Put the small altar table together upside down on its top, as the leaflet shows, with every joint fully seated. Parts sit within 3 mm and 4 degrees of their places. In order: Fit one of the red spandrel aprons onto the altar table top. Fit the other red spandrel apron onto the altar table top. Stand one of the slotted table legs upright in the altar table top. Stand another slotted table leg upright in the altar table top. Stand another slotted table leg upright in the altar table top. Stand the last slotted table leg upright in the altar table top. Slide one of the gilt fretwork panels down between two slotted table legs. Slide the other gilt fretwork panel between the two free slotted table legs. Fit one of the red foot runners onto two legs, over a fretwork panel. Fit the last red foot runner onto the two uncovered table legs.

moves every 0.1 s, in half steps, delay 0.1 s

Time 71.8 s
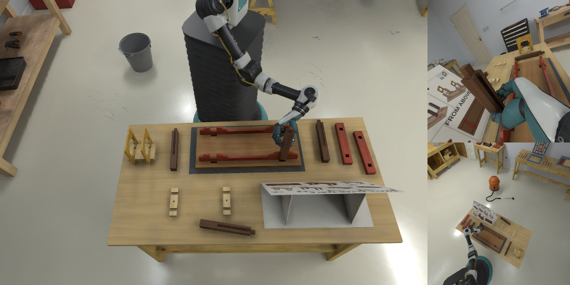C558 R559754404500550414400501501022t514527624i524564626m507564625r490541558l480538554e525744495

R500508503
R500508503
R500508503
R500508503
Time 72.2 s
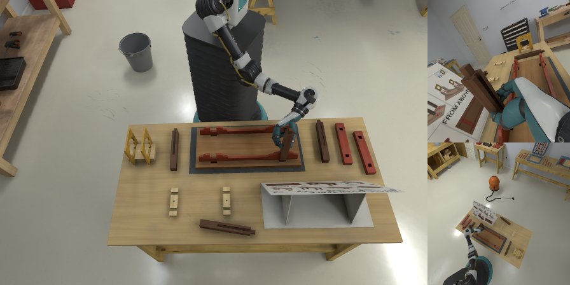C558 R559756404500550414400501501022t514527624i524564626m507564625r490541558l480538554e525744495

R500508503
R500506503
R498506504
R498508504
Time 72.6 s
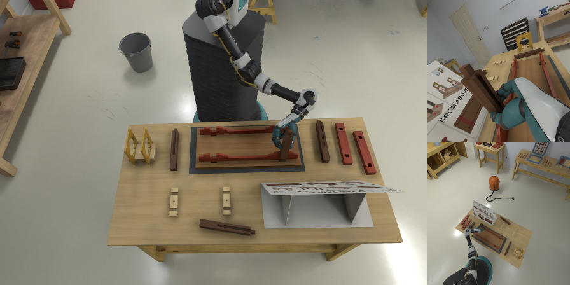C558 R559758404500550414400501501022t514527624i524564626m507564625r490541558l480538554e525745496

R500508503
R498508501
R498506501
R500508503
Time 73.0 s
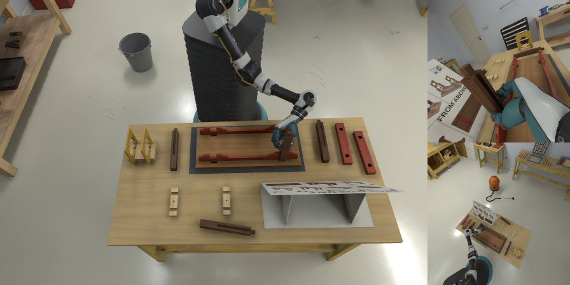C558 R558761404500550414400501501022t514527624i524564626m507564625r490541558l480538554e525745496

R500504503
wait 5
Rt501515496i499492498m499493498l500500501
Rt500499500i500499500m500499500l500500501
Rt500498500i500502500m500502500l501500500
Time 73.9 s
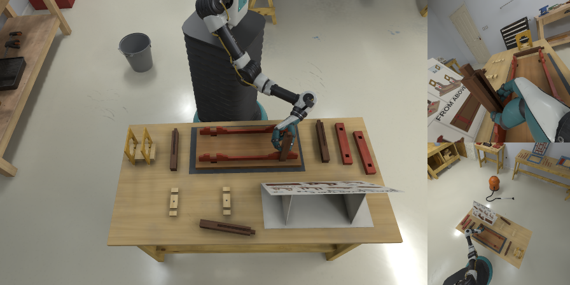C558 R559762404500550413400501501024t515526624i525564626m507565626r490541558l479538554e525745496

Rt500496500i500504500m500504500l501500500
Rt500492499i500511499m500511499r500500502l500500501
Rt500484499i499518499m499518499r500499504l500500503
Rt500488500i499514500m499514500
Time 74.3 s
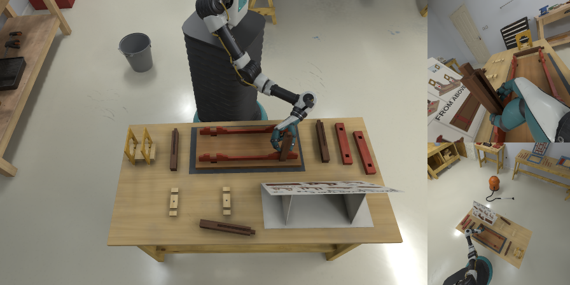C558 R559762404500550414400501501037t515520624i525572625m507572625r490541559l479538555e525745496

Rt500494500m499507500
Ri500501500r500500502l500500501
Rr500500502l500500501
Rr500500502l500500501
Rr500500502l500501501
Rr500500502
Rr500500502l500501501
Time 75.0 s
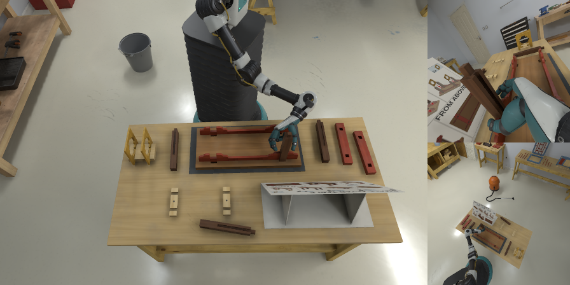C558 R559762404500550414400501501056t515511624i524582625m506583625r490540564l479539558e525745496

R500490516
R501478537
R501464560
R504456573498500501500
R505446577498498501500
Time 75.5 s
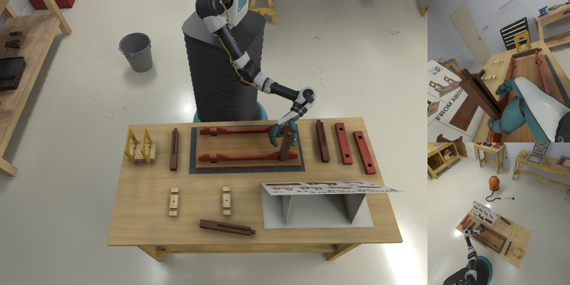C558 R559759410500550414400501501056t515511624i524582625m506583625r490540565l479539559e524747500

R504436576502496503500
R505434565508490507500
R512446544514482514500
R520468520519476521500
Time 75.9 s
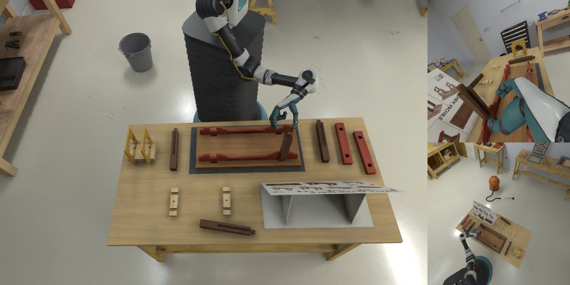C558 R560748424502552415400499497056t515511624i524582625m506583625r490540565l479539559e525750509

R525490503520472522500
R525508496520470522500
R525516496520470522500
R524518499517470522500
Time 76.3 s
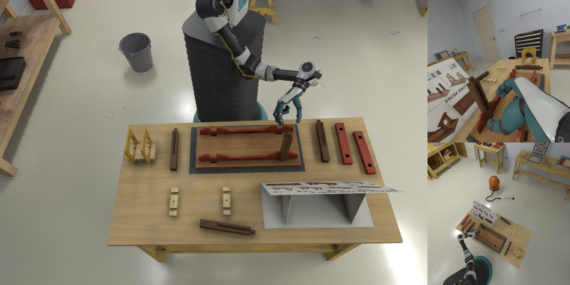C558 R565746426509565425404485476056t515511624i524582625m506583625r490540565l479539559e526750511

R524518499517470522500
R524518499517470522500
R524518499516468523500
R524516501516468523500
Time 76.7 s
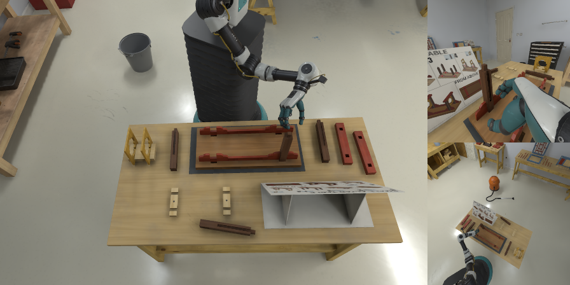C558 R570750425512575434413477457056t515511624i524582625m506583625r490540565l479539559e526750511

R522518503516468523500
R522516503514468524500
R522518503511468524500
R522516505511468524500
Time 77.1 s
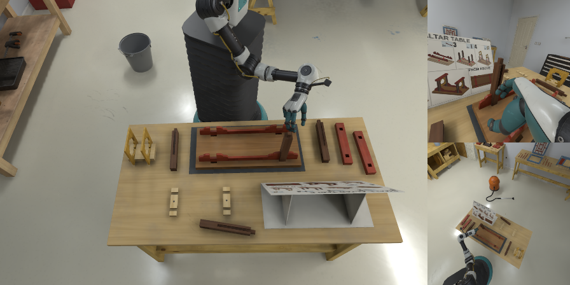C558 R574755426512583445429469437056t515511624i524582625m506583625r490540565l479539559e526750512

R522516505511468524500
R522516505511468524500
R521516507510466525500
R519514505509466524500
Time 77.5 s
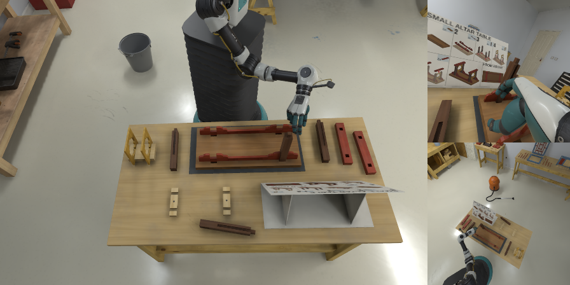C558 R579759426509589455450465421056t515511624i524582625m506583625r490540565l479539559e525751513

R519514505507466525500
R519514505506466523500
R519514508506466523500
R519512508504466525500
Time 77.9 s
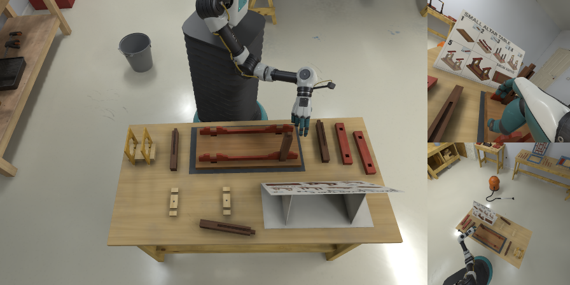C558 R583763427503592461475463411056t515511624i524582625m506583625r490540565l479539559e525751513

R519512508504466525500
R519512508501466524500
R518512506501466524500
R516512508500466523500
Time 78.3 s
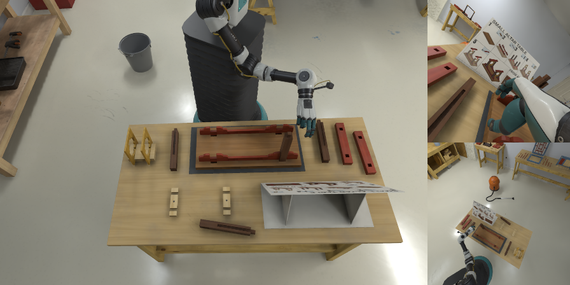C558 R586766428496593464503464407056t515511624i524582625m506583625r490540565l479539559e524752514

R516510508499466524500
R517508509499466524500
R519508508497466525500
R518508506496466524500
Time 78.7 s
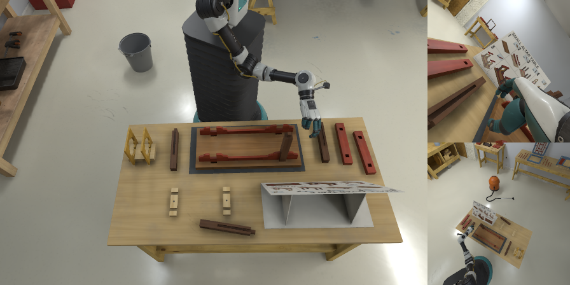C558 R589768429489592462530466411056t515511624i524582625m506583625r490540565l479539559e524752515

R518508506495466522500
R516508508495466522500
R516506508492466522500
R518506506492466522500
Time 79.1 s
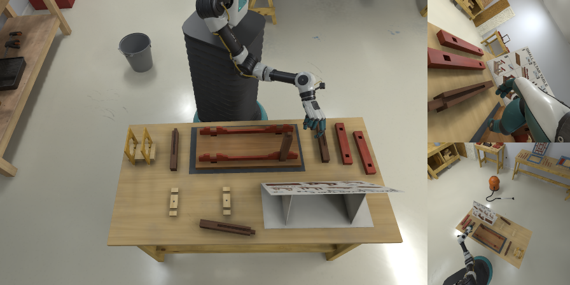C558 R593771430484588456555471422056t515511624i524582625m506583625r490540565l479539559e524752515

R518504506490464523500
R518504506489464521500
R518502506488466520500
R518502506486468521500
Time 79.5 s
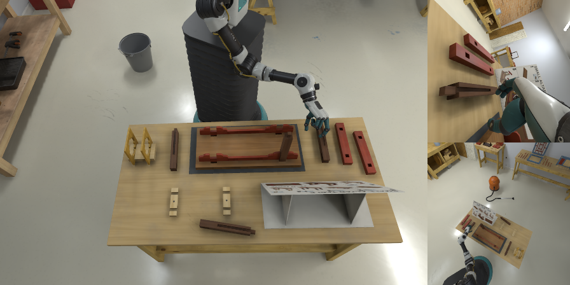C558 R596772430482582446576476439056t515511624i524582625m506583625r490540565l479539559e523753516

R518502506486468521500
R518502506483466521500
R518500506483466521500
R518498506482466519500
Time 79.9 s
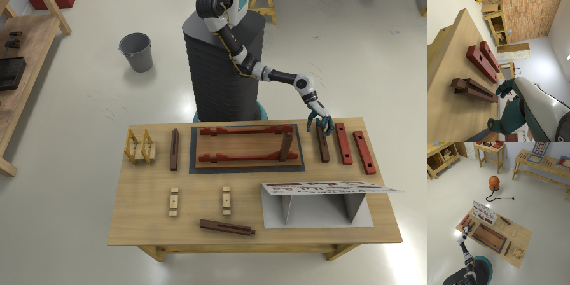C558 R600773431484574435590483459056t515511624i524582625m506583625r490540565l479539559e523753517

R519498505481468518500
R518498504481470518500
R517498505480472516500
R515498503481474515500
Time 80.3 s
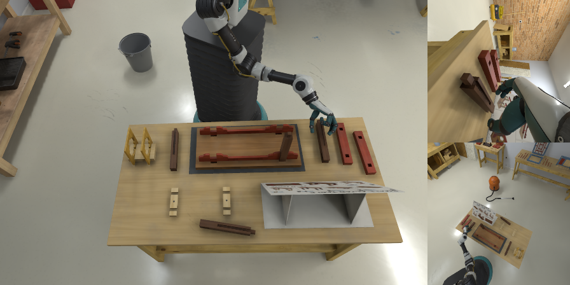C558 R604773431491562422598494484056t515511624i524582625m506583625r490540565l479539559e522753517

R512502503486480511500
R509504498491486507500
R503510495492492503500
R499512493
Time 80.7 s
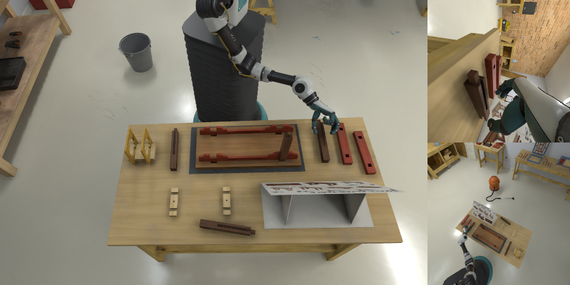C558 R607773431497554416600499496056t515511624i524582625m506583625r490540565l479539559e522754517

hold
hold
hold
hold
hold
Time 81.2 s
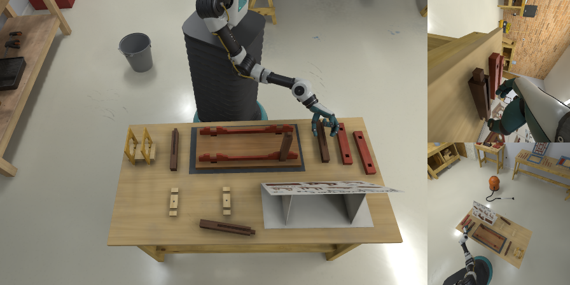C558 R607775429498553415600500498056t515511624i524582625m506583625r490540565l479539559e521754516

R501510494t500512500i500488500m500488500
R499526486
R500534480t500512500i500488500m500488500
R498532481t500510500i500488500m500488500
R500522487t500509500i500495500m500490500
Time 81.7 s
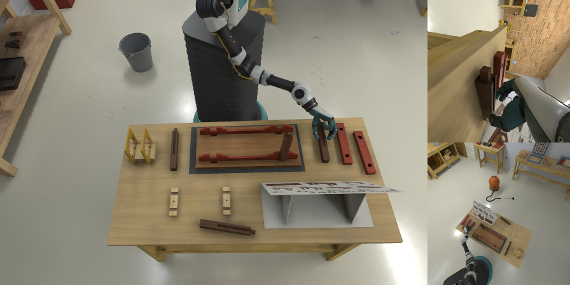C558 R607780427498553415600500497034t515522624i524571625m506571625r490540565l479539559e521753514

R498516491t500508500i500494500m500495500
R498510497t501504499i499497499m500498499
Rt503514496i498492498m500493497r500501498l500500498
Rt504524491i498487495m499488494r500500497l501500497
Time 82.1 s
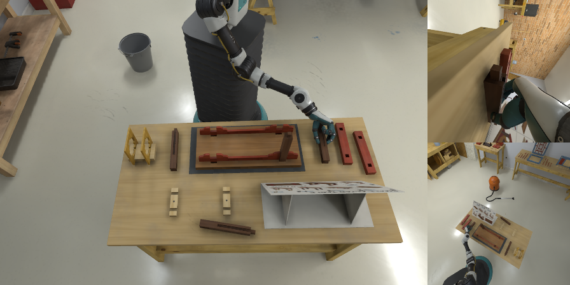C558 R607783425498553415600500498024t513526625i524565626m506565626r490540565l479539559e521753511

Rt505527490i498486495m499487494
Rt505528490i498485495m499485494r500500497l501501498
Rr500500497l501501498
Rl500500498
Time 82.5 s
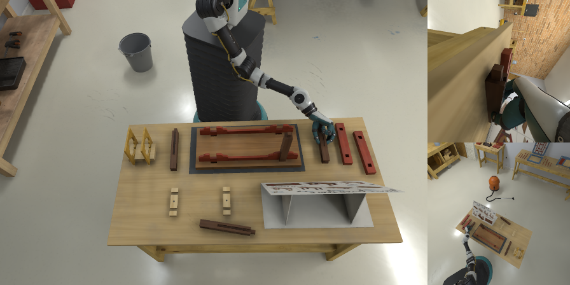C558 R607784424498553415600499498022t514527624i524564625m506564625r490540562l479540556e521753511

Rr500500497l500500498
hold
Rr500501497l500501498
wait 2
Rr499501499l501498502
Rl501498502
hold
Rl501499501
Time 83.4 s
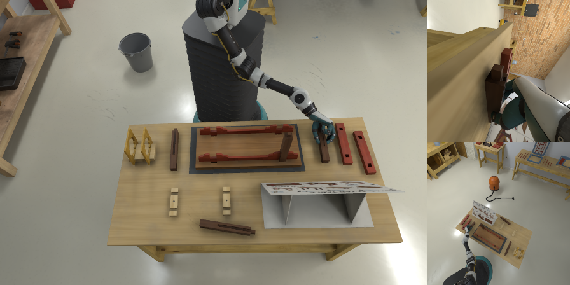C558 R607784424498553415600499498022t514527624i523564625m506564625r490541557l479538554e521753511

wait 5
R500474503
R498446501501500502500
R493422498506502501500
R482416496513506500500
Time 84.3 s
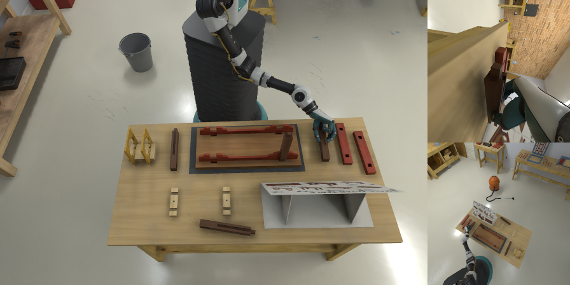C558 R607778424498553415600500498022t515527624i524564625m506563625r490541557l479538554e521753512

R469416496524506499500
R462416500533504497500
R459424507539498497500
R460434511543496499500
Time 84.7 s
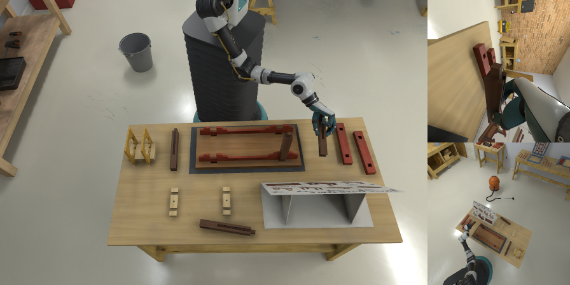C558 R601763424497567426600499495022t515527624i524564625m506563625r490541557l479538554e521752509

R461440513544496498500
R460442514544498498500
R456442512544498498500
R455442510546498500500
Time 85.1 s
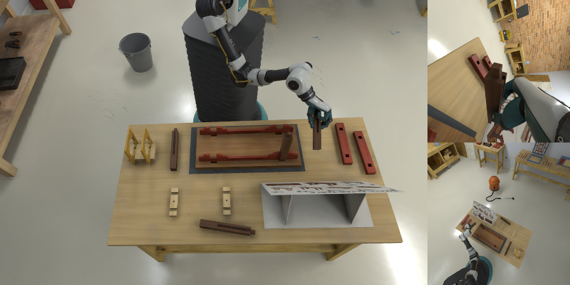C558 R593752427500587451600499498022t515527624i524564625m506563625r490541557l479538554e518748494

R453444509546498500500
R455444508544498501500
R452444507544500501500
R452444507546500500500
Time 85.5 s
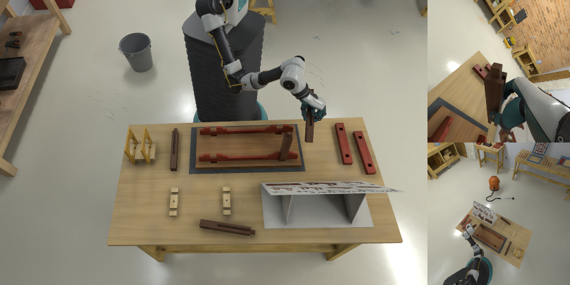C558 R585743429500597474600500500022t515527624i524564625m506563625r490541557l479538554e512743482

R451446508546500500500
R449446507545500502500
R451446506545500502500
R452446507547500501500
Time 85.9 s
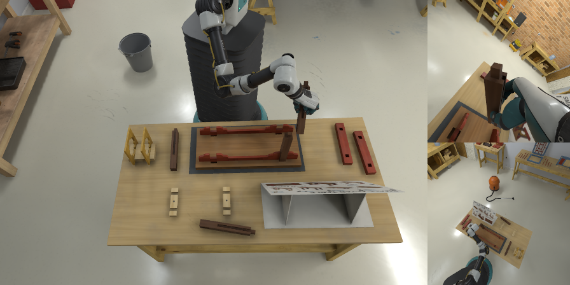C558 R575734432500600503600500501022t515527624i524564625m506563625r490541557l479538554e501733467

R452448507546500500500
R451452508546502500500
R449464507546502500500
R452484507544502501500
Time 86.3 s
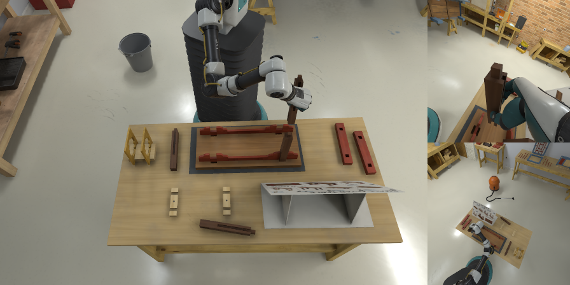C558 R565724434499593536600500501022t515527624i524564625m506563625r490541557l479538554e486720456

R462518504536502500500
R471546505527502499500
R484566505
R491570505506500501500
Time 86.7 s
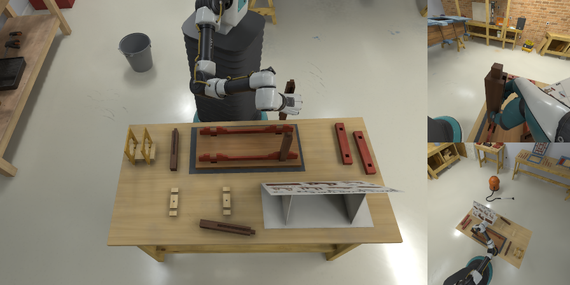C558 R559729436500585552600500501022t515527624i524564625m506563625r490541557l479538554e478717455

R495560504
R498542504
R500520503
R500506503
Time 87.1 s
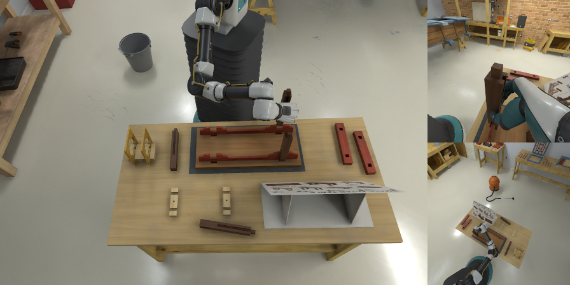C558 R559741436499585553600500501022t515527624i524564625m506563625r490541557l479538554e475722457

hold
hold
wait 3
R501496502500498497500
R503498500501492494500
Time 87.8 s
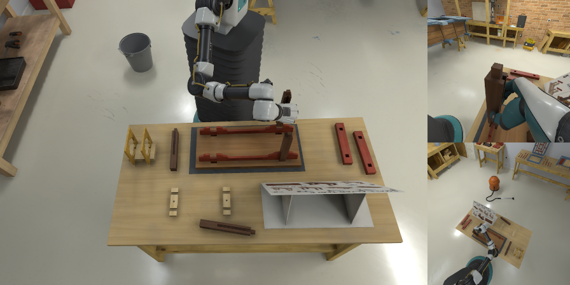C558 R558741436499585553600500501022t515527624i524564625m506563625r490541557l479538554e475722457

R504502502499488493500
R502504503
R500506503
R498508504
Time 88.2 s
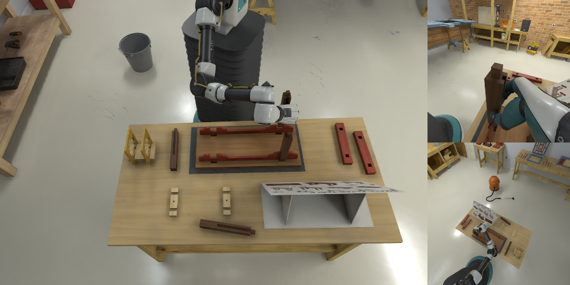C558 R559742436499585553600497507022t515527624i524564625m506563625r490541557l479538554e477723458

R498510504
R500508503
R500508503
R500508503
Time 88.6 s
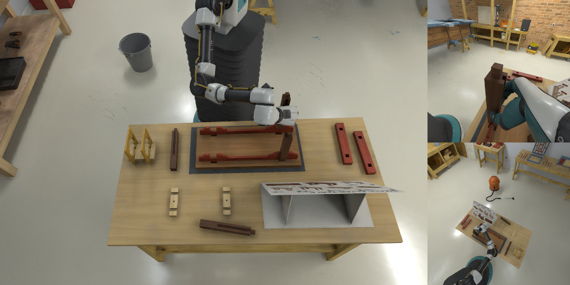C558 R559745436499585553600497506022t515527624i524564625m506563625r490541557l479538554e477724458

R500508503
R500508503
R500508503
R498510501
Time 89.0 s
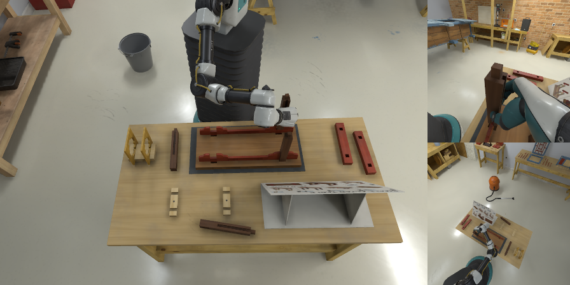C558 R559747436499585553600497507022t515527624i524564625m506563625r490541557l479538554e478724459

R498508501
R498508504
R499506506500500500500
hold
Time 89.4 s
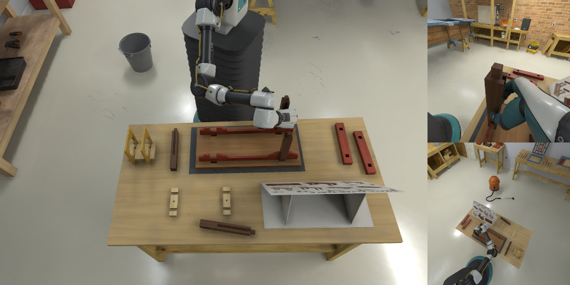C558 R559750436499585553600497506022t515527624i524564625m506563625r490541557l479538554e478726460

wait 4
R498496501
hold
R498500501
R500504503
R500508503
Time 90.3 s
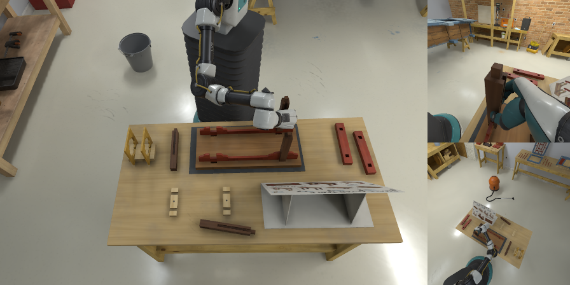C558 R559750436499585553600497506022t515527624i524564625m506563625r490541557l479538554e478726460

R500508503
R500508503
R500508503
R498508504
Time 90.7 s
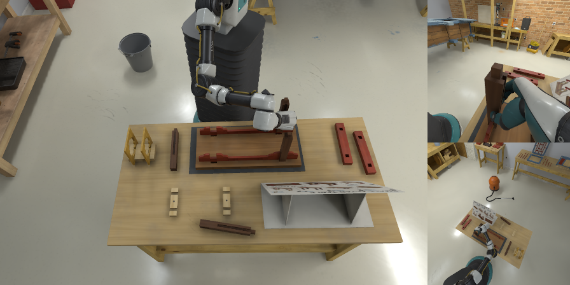C558 R559752436499585553600497506022t515527624i524564625m506563625r490541557l479538554e478727460

R498508504
R500508503
R500508503
R500508503
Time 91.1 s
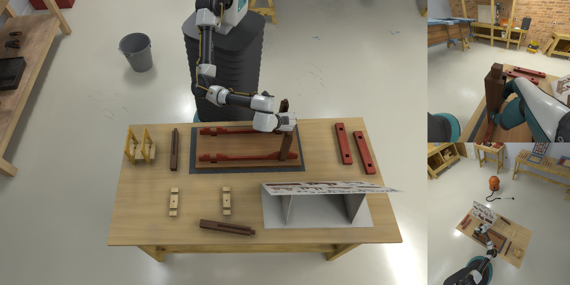C558 R559755436499585553600497506022t515527624i524564625m506563625r490541557l479538554e478728461

R500508503
R500508503
R498508501
R497508502
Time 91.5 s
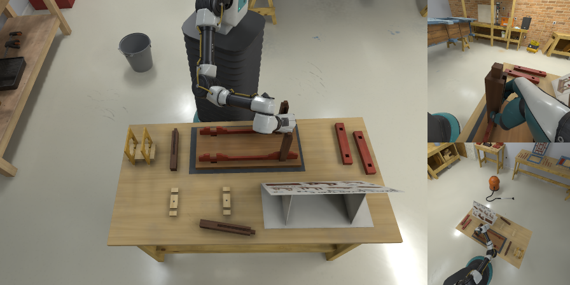C558 R559757436499585553600497506022t515526624i523564625m506563625r490541557l479538554e479729462

R500508503
R500506503
R500506503
R500504503
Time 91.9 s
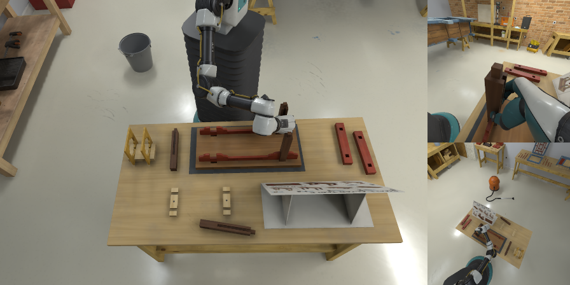C558 R559760435499585553600497506022t515526624i523564625m506563625r490541557l479538554e479729462

hold
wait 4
R500498503t501515496i499492498m500493497l500499500
Rt499500500i500499500m500499500l500500501
Rt500498500i500502500m500502500l500501500
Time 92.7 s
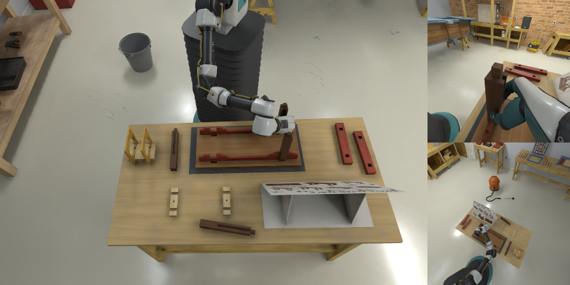C558 R559760436499585553600497506024t515526624i524565625m506564625r490541557l479538554e479730462

Rt500496500i500504500m500504500l500501500
Rt500491500i500511500m500512500r500500502l501500501
Rt500484500i500517500m500518500r500500504l500500503
Rt500489500i500513500m500514500r500499503
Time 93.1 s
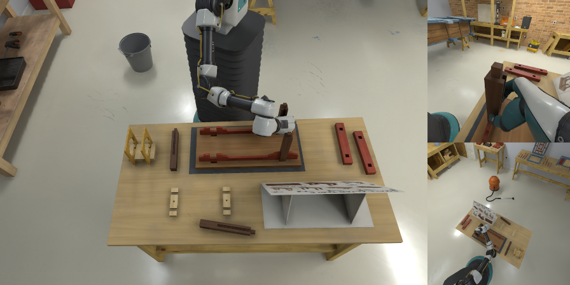C558 R559761436499585553600497506038t515519624i524572626m506572625r490541558l479538555e479730462

Rt500495500r500499506l500501503
Rl501501503
Rr500500504l501500502
Rr500500502
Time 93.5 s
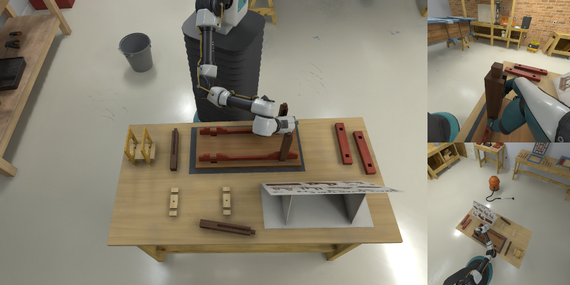C558 R559761436499585553600497506056t515511624i524582626m506583625r490540564l479539559e479730462

hold
Rr500500501
hold
R500482503
R500458503
R498426501
R500402500
